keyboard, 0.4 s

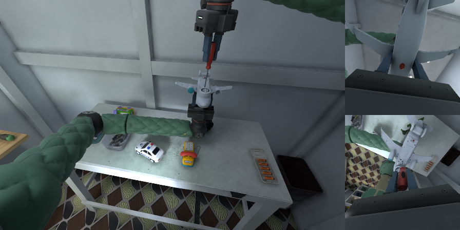R 120 142 465, -1 100 2, 87 0 49, 22. L 123 288 487, 0 -100 0, -99 0 16, 51. Base. Head 9 39. Camera 684, 0 64 77, 100 0 0

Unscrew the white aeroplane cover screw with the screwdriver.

R> d1 r5 e34 j1 x21 L> x10
